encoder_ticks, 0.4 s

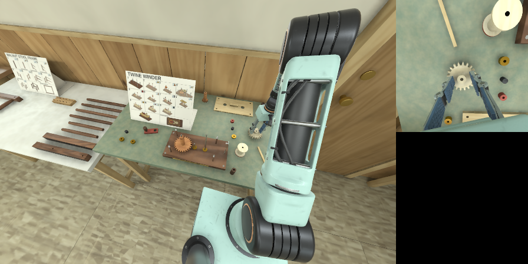R joints -9 43 -21 103 23 38 -45, 526 -58 51, 1 0 -100, -34 94 0, 46. Torso joints 386. Base. Camera -11 154 691, 55 16 -82, 27 -96 0
1946,2534,1812,3216,2311,2486,1539,46,386,0,0,2048

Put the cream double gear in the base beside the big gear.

1945,2534,1812,3216,2311,2486,1539,7,386,0,0,2048
